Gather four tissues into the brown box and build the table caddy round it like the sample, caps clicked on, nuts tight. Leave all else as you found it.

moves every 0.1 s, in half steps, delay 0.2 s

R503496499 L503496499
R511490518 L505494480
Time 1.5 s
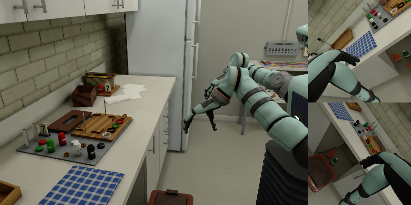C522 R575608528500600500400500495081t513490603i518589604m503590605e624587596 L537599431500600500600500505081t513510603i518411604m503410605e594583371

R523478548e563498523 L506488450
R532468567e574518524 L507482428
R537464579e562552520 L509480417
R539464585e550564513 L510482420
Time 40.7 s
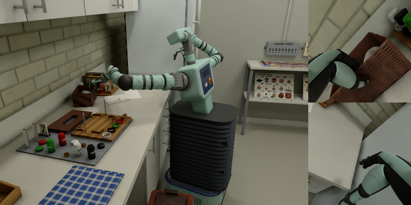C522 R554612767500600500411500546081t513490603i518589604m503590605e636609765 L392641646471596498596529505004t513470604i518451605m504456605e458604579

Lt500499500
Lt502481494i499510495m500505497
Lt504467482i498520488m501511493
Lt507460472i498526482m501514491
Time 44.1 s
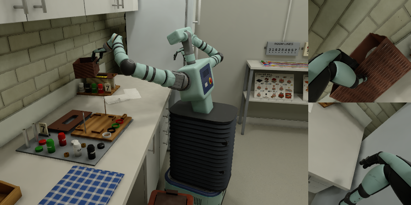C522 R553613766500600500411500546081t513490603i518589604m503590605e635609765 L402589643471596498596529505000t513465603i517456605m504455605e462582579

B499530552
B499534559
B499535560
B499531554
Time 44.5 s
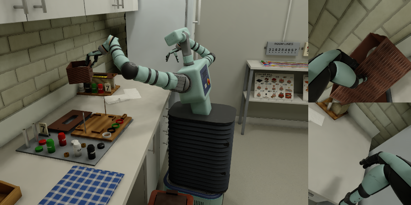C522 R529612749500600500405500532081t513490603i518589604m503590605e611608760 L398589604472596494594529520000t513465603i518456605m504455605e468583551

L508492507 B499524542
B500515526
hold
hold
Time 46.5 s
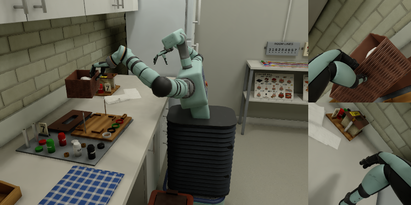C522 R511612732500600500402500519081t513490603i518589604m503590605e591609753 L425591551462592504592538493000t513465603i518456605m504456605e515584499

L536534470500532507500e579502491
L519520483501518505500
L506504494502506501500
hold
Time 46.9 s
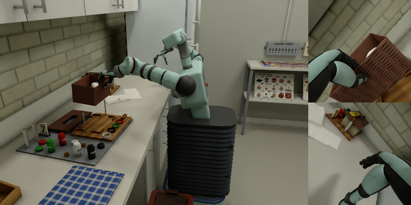C522 R511612732500600500402500519081t513490603i518589604m503590605e591608753 L433598544459590512587543474000t513465603i518456605m504456605e534583497

hold
hold
hold
L505496499t506465476m501517489
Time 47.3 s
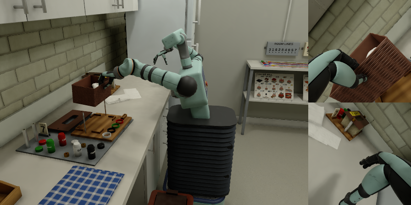C522 R511612732500600500402500519081t513490603i518589604m503590605e591608753 L433599544460591512587542474000t513465603i518456605m504456605e534583497

hold
hold
hold
hold
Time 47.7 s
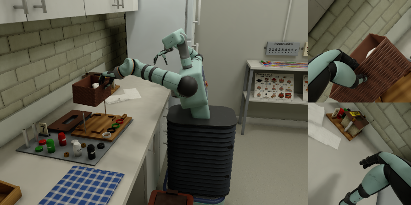C522 R511612732500600500402500519081t513490603i518589604m503590605e591608753 L433599544460591512587542474000t513465603i518456605m503456605e534583497

hold
L502506504501498505500
L505518507502498508500
L506536506
L503554502
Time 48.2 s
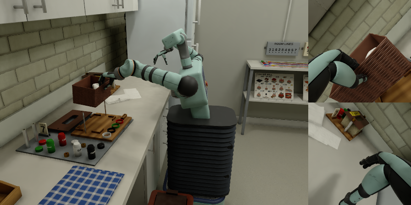C522 R511612732500600500402500519081t513490603i518589604m503590605e591608753 L433601545457589513586545475000t513465603i517456605m503456605e536583497

L501566498
L501572498
L503572499
L504570500
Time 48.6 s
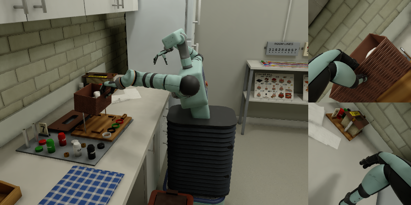C522 R511612732500600500402500519081t513490603i518589604m503590605e591608753 L433616545456589513586545475000t513465603i517456605m503456605e536583497

L504556500
L503538499
L503518499499500502500
hold
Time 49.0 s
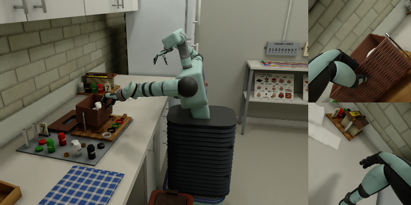C522 R511612732500600500402500519081t513490603i518589604m503590605e591608753 L434629545457589513586545475000t513465603i517456605m503456605e534584497

hold
hold
hold
hold
L500496500
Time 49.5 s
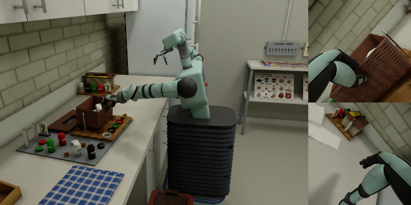C522 R511612732500600500402500519081t513490603i518589604m503590605e591608753 L434630545456589513585545475000t513465603i517456605m503456605e534585496

L498496499
L501496498
hold
hold
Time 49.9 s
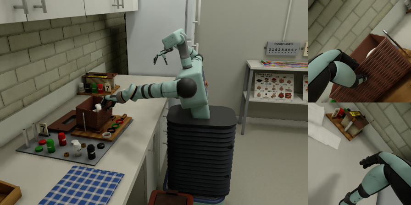C522 R511612732500600500402500519081t513490603i518589604m503590605e591608753 L433630545456589513586545475000t513465603i517456605m503456605e534585496

hold
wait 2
L504498498500502500500
L504502498501504503500
L504504498
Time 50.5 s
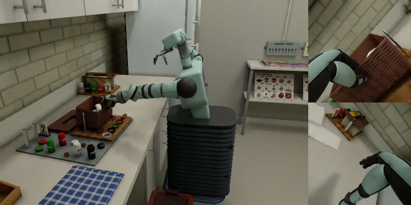C522 R511612732500600500402500519081t513490603i518589604m503590605e591608753 L433630545456589513585545475000t513465603i517456605m503456605e534584496

L503506499
L502506501500500500500
L502504501
L503504499
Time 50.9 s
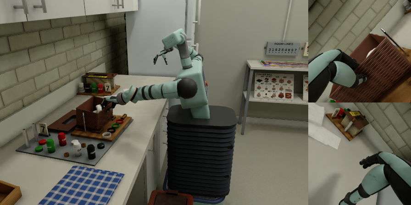C522 R511612732500600500402500519081t513490603i518589604m503590605e591608753 L434632545456589513585546474000t513465603i517456605m503456605e534585496

L503504499
hold
hold
hold
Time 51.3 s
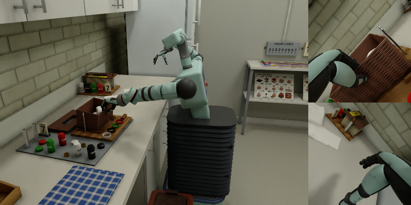C522 R511612732500600500402500519081t513490603i518589604m503590605e591608753 L433634545456589513585546474000t513465603i517456605m503456605e533586496

L507496495
L512498495
L508498498499500497500t505465477
L501496498497500494500
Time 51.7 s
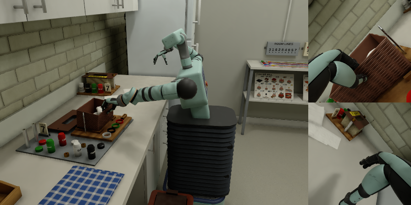C522 R511612732500600500402500519081t513490603i518589604m503590605e591608753 L435634544456589513585546474000t513465603i517456605m503456605e535586496

L495496501496500491500e483496502
L491498504497500489500
L494500503498500492500
L496502502499500495500
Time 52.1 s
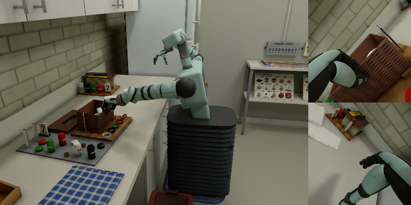C522 R511612732500600500402500519081t513490603i518589604m503590605e591608753 L433635545463592511588539472000t512465603i517456605m503456605e532584497

hold
hold
hold
hold
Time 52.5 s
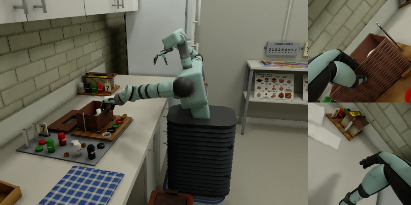C522 R511612732500600500402500519081t513490603i518589604m503590605e591608753 L433635545465593511589536472000t512465603i517456605m503456605e530584497

L500498500t503477489i499518491m501511494
Lt500496499i500503499m500502499
Lt500501500i500499500m500499500
Lt500501500i500499500m500499500
Lt500501499i500499499m500499499
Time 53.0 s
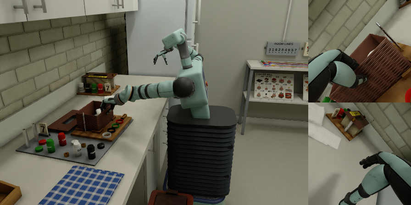C522 R511612732500600500402500519081t513490603i518589604m503590605e591608753 L433635545465593511589536472000t512467604i517455605m502455605e530584497

Lt500502499i500498499m500498499
L503496499t501508500i500493499m501492499
Lt501509501i500492500m501492500
Lt501506502i500494501
